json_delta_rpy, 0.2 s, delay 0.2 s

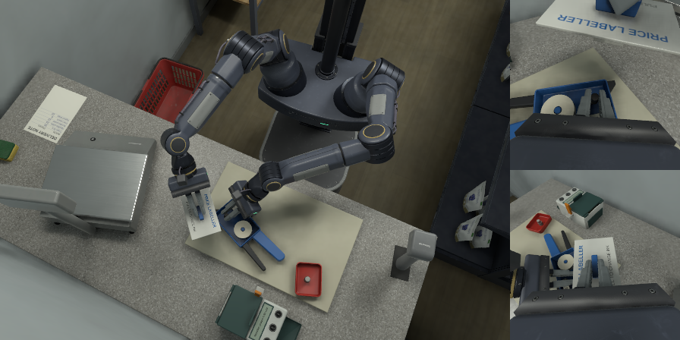R 701 -206 164, 57 44 -69, 61 -79 -1, 11. L 660 -145 50, 53 -49 -69, -68 -73 0, 14. Base. Camera 927 88 1306, -33 -15 -93, -34 94 -3

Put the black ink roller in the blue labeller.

{"right": {"grip": 0.00}, "left": {"position": {"x": 0.1, "y": 0.4, "z": -0.2}, "grip": 0.26}}
